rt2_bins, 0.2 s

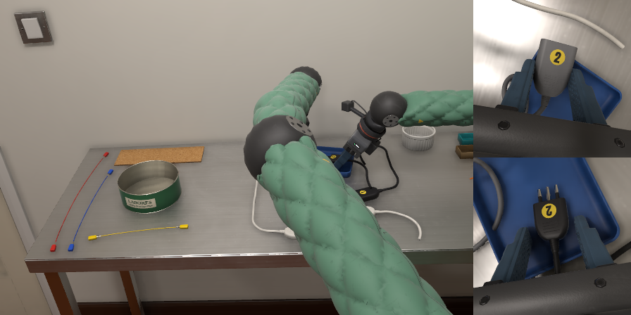R 802 -385 819, 52 16 -84, 30 -95 0, 48. L 920 -270 848, 20 26 -94, 79 -61 1, 37. Camera 91 549 1564, 66 -53 -53, -66 -74 -9

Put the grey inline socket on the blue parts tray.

0 127 127 131 128 128 128 144 128 126 128 128 128 120 205
